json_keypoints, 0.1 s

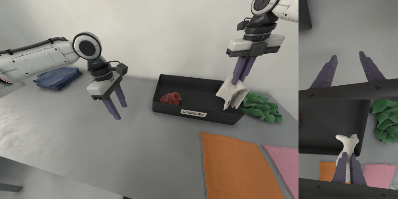R 559 -336 237, -3 -20 -98, -12 -97 20, 9. L 425 160 143, -2 -15 -99, -99 12 0, 60. Base. Head 6 43. Camera 153 8 475, 73 7 -68, 10 -100 0
{"right": {"points": [563.4, -312.5, 354.4, 561.1, -322.1, 233.9, 557.6, -350.7, 239.9]}, "left": {"points": [426.7, 178.1, 261.2, 385.0, 164.8, 142.6, 464.3, 155.2, 142.7]}, "base": [0.0, 0.0, 0.000], "head": [0.099, 0.750]}

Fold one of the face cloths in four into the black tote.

{"right": {"points": [577.6, -323.4, 349.1, 575.6, -339.1, 229.5, 572.5, -363.6, 235.5]}, "left": {"points": [426.7, 178.2, 261.3, 384.8, 164.9, 142.7, 464.1, 155.3, 142.7]}, "head": [0.101, 0.749]}
